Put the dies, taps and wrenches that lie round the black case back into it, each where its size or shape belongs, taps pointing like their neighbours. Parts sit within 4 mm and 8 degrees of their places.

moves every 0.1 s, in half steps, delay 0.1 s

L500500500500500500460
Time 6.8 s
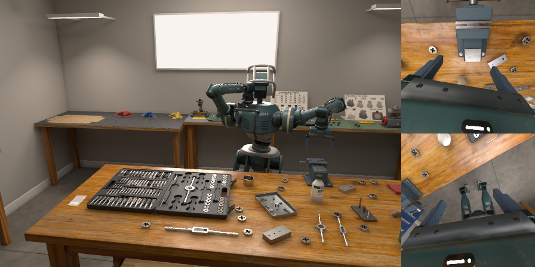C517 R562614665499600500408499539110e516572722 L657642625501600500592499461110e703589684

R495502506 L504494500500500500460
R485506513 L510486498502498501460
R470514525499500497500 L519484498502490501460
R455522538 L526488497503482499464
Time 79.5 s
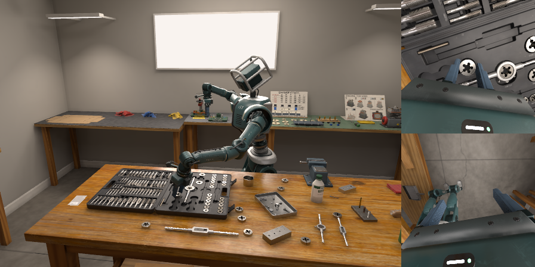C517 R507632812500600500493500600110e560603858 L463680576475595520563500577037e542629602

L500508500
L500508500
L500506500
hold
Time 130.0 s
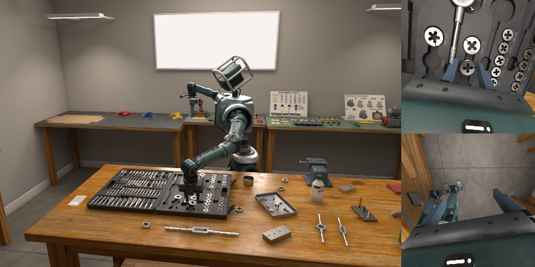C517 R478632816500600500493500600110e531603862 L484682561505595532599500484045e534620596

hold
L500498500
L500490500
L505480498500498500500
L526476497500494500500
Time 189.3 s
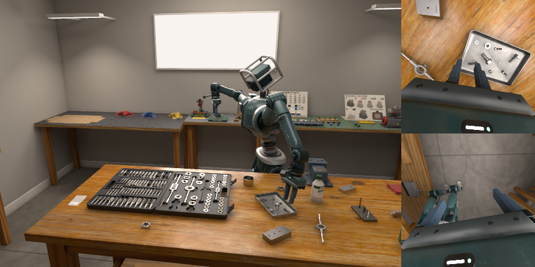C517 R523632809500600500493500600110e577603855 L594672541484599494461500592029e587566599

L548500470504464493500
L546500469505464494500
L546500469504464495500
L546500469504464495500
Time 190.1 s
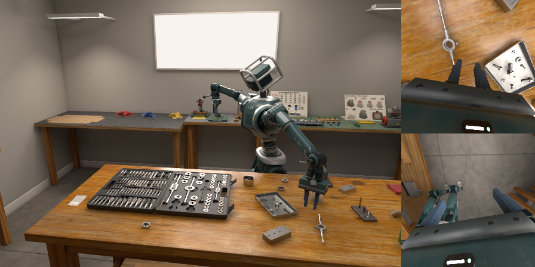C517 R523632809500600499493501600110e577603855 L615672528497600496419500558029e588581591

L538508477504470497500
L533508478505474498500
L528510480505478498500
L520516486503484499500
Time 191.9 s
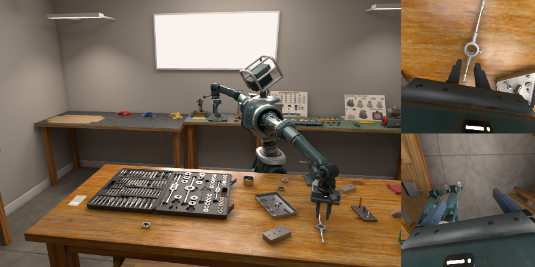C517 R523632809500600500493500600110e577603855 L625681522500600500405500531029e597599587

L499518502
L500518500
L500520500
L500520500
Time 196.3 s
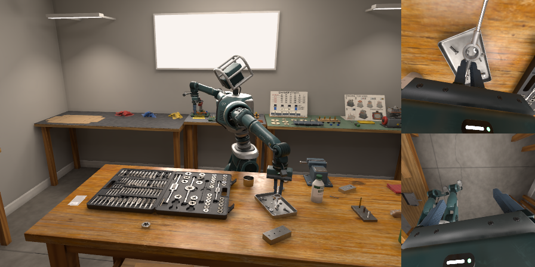C517 R481633839500600499493501600110e536603884 L583668552500600500405500530012e552592616

hold
hold
hold
hold
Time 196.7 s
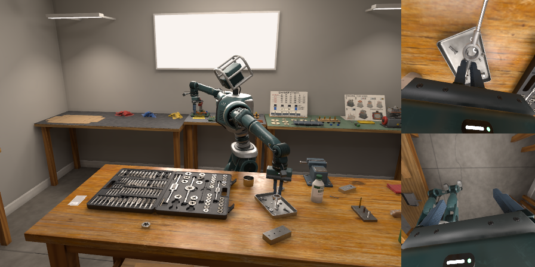C517 R481632838500600500493500600110e535603884 L584668552500600500405500530012e551592617

hold
hold
L495490502
L486482506
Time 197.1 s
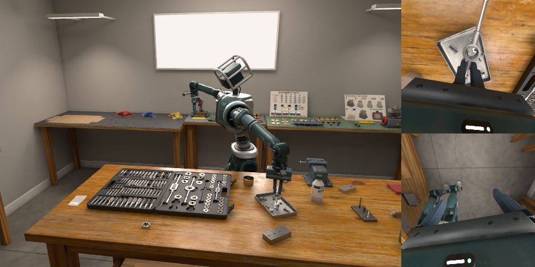C517 R481632838500600500493500600110e535603884 L583668552500600500405500530012e551592617

L470480512500506500500
L456486516500514500500
L455492518500526500500
L461496516500534500500
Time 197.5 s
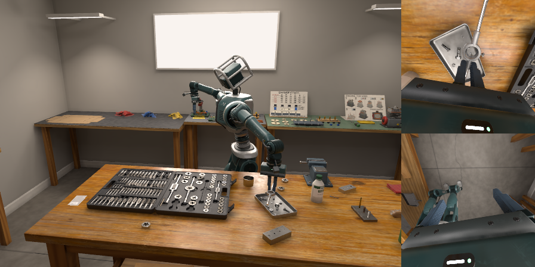C517 R481632839500600500493500600110e535603884 L576665555500600500407500538012e547586619

L464496514500536500500
L463496513500536500500
L462498515499536502500
L463498515499536502500
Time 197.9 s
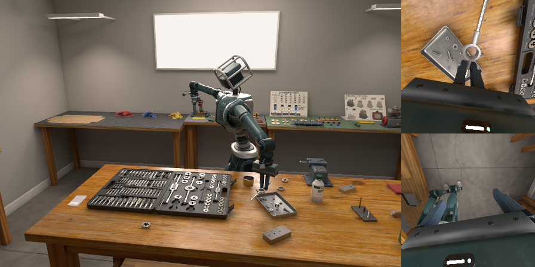C517 R481632838500600500493500600110e535603884 L568664558500600500421500561012e542579621

L464498514500536500500
L464498514500538500500e481484511
L463500515500538500500
L463498513500536500500
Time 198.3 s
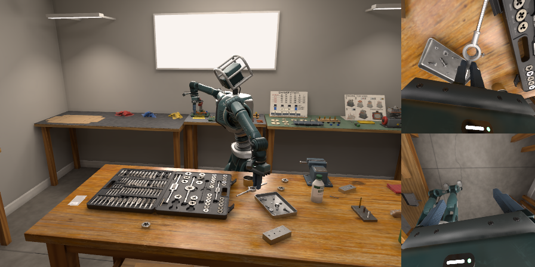C517 R481632838500600500493500600110e535603884 L560664561500600500442500581012e539575624

L464498514500536500500
L463498515499536502500
L463498515499536502500
L464498514500536500500
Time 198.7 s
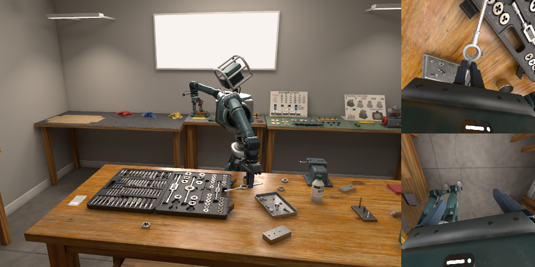C517 R481632838500600500493500600110e535603884 L551664565500600500469500595012e536570627

L464500514500536500500
L463500513500536500500
L463498515500538500500e488488512
L463498515499538502500
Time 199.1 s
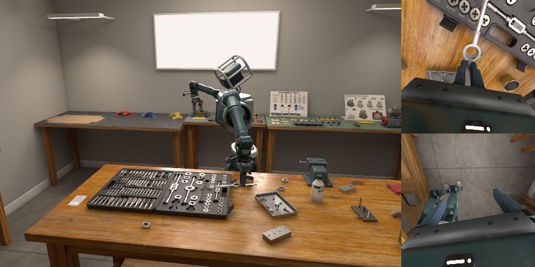C517 R481632838500600500493500600110e535603884 L544664567500600500493500600012e535568629

L464498514499536502500
L463498513500536500500
L463500515500536500500
L463500515500536500500
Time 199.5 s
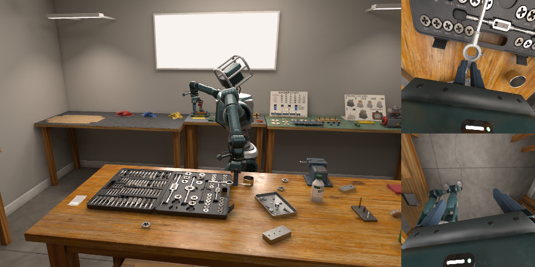C517 R481632838500600500493500600110e535603884 L536664570500600500522500598012e533565631

L464498514500536500500
L464498514500536500500e489492508
L463498515499536502500e489494508
L462498515499538502500e494494508
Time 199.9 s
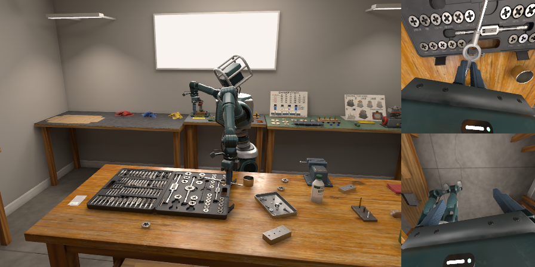C517 R481632838500600500493500600110e535603884 L528664573500600500548500588012e532563633

L462498515500538500500e497494505
L464500514500536500500e496494505
L464500514500536500500e496496505
L464500514500536500500
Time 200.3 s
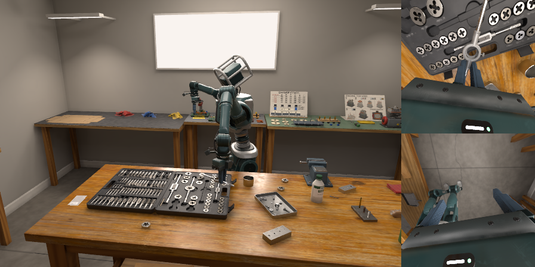C517 R481632838500600500493500600110e535603884 L520664576500600500570500571012e530562634

L463498515500536500500
L463500515500536500500
L463502513500536500500
L464504514500536500500
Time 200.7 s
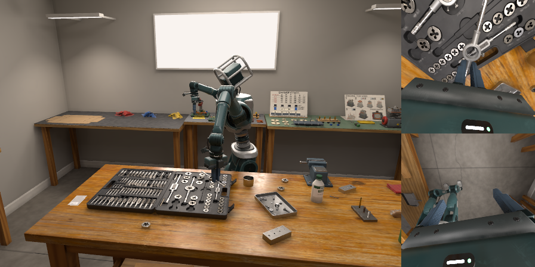C517 R481632839500600500493500600110e535603884 L511664579500600500587500549012e529562635

L464506514500536500500
L466508515500538500500e505506494
L467512513500536500500
L470516512501536503500
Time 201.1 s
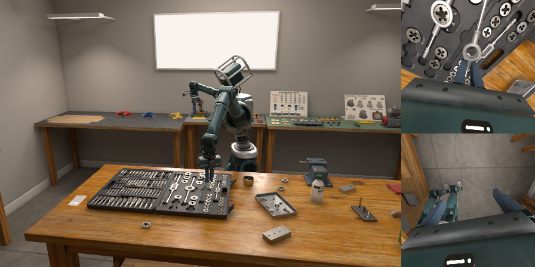C517 R481632839500600500493500600110e535603884 L504666582500600500597500522012e529563634

L475520510502532501500e507516486
L480522508500530500500e511518483
L488524505500526500500e508518484
L492522503499522502500e504516487
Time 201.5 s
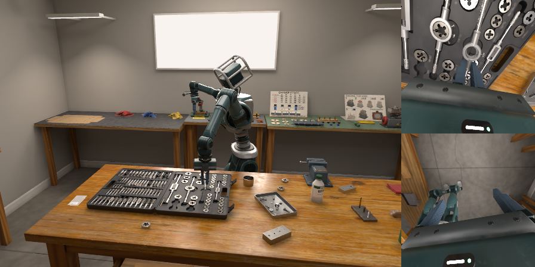C517 R481632838500600500493500600110e535603884 L499671584500600500600500498012e530566632

L495522502500518500500e503514490
L499520502500514500500
L500518500500508500500
L500514500500504500500
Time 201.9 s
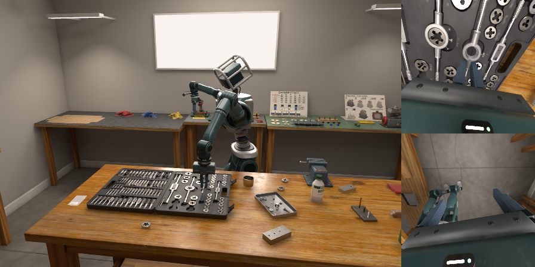C517 R481632838500600500493500600110e535603884 L498676584500600500599500486012e531569629

L500508500
hold
L500500500
hold
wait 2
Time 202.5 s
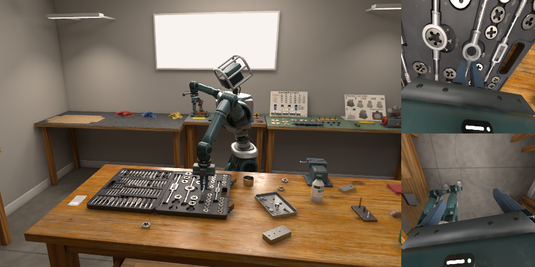C517 R481632838500600500493500600110e535603884 L498677584500600500599500485012e531571628

L500506500
L500516500501500498500
L498520499
L498518499501500498500
L498514499
